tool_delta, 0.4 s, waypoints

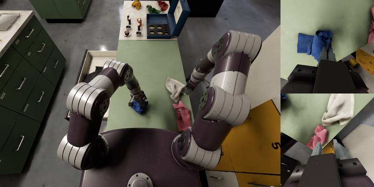R 315 697 424, 0 100 0, 64 0 77, 41. L 14 831 381, 28 94 -18, 77 -33 -54, 8. Base. Head 0 60. Camera 1026, 0 87 50, 100 0 0

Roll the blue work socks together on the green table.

R500500500 L500461496473500500496 B500500500
